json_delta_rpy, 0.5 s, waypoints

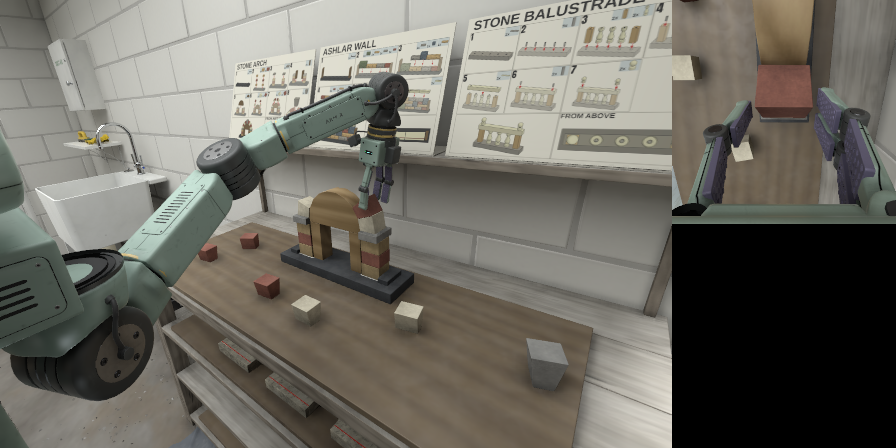R 821 -35 255, -1 18 -98, 100 -1 -1, 63. Base. Camera 186 -469 498, 70 61 -37, 64 -77 -7

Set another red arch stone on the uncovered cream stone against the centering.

{"arm": {"position": {"x": -43.7, "y": -30.6, "z": 13.4}, "rotation": {"roll": -1.4, "pitch": 0.7, "yaw": -13.7}, "grip": 0.61}}
